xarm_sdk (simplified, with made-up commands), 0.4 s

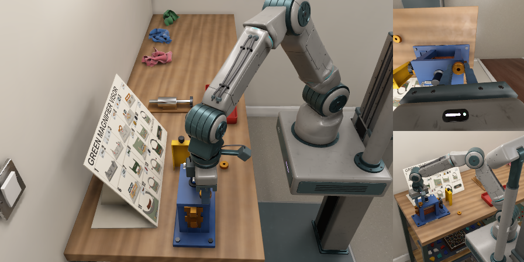R 443 385 1034, 0 0 -100, -6 100 0, 29. Base. Camera 432 913 1684, 4 -76 -65, -100 -4 -2
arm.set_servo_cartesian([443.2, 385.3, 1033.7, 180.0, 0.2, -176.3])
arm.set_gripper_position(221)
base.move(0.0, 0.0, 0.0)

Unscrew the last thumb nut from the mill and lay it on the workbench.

arm.set_servo_cartesian([443.3, 384.9, 1035.4, 180.0, 0.2, -174.6])
arm.set_gripper_position(2)
base.move(-0.1, 0.0, 0.0)
